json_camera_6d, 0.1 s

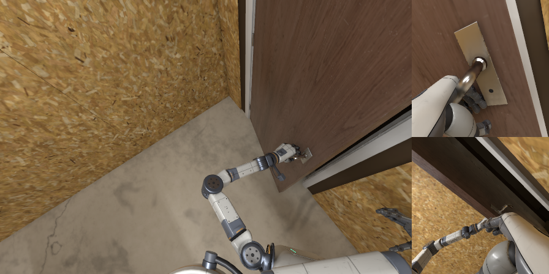R 606 310 694, -97 4 22, 5 -92 39, 96, tips 15 -12 123, 21 106 124, 4 106 125, -13 107 122, -28 104 102. L 444 100 1045, 65 25 72, -60 76 27, 19, tips 15 -29 124, 21 -64 126, 4 -63 125, -12 -65 122, -29 -57 108. Camera 2007, -17 -36 -92
{"right": {"position": [0.606, 0.310, 0.694], "rotation": [-0.217, -0.389, -0.895, 0.052, -0.920, 0.387], "gripper": 0.096, "thumb": [0.015, -0.012, 0.123], "index": [0.021, 0.106, 0.124], "middle": [0.004, 0.106, 0.125], "ring": [-0.013, 0.107, 0.122], "little": [-0.028, 0.104, 0.102]}, "left": {"position": [0.444, 0.100, 1.045], "rotation": [0.471, 0.604, -0.644, -0.596, 0.755, 0.273], "gripper": 0.019, "thumb": [0.015, -0.029, 0.124], "index": [0.021, -0.064, 0.126], "middle": [0.004, -0.063, 0.125], "ring": [-0.012, -0.065, 0.122], "little": [-0.029, -0.057, 0.108]}}

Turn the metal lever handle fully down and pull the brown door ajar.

{"right": {"position": [0.607, 0.310, 0.694], "rotation": [-0.217, -0.389, -0.895, 0.052, -0.920, 0.387], "gripper": 0.096, "thumb": [0.015, -0.012, 0.123], "index": [0.021, 0.106, 0.124], "middle": [0.004, 0.106, 0.125], "ring": [-0.013, 0.107, 0.122], "little": [-0.028, 0.104, 0.102]}, "left": {"position": [0.436, 0.101, 1.056], "rotation": [0.490, 0.676, -0.550, -0.617, 0.715, 0.329], "gripper": 0.020, "thumb": [0.015, -0.029, 0.124], "index": [0.021, -0.064, 0.126], "middle": [0.004, -0.064, 0.125], "ring": [-0.012, -0.065, 0.122], "little": [-0.028, -0.054, 0.107]}}
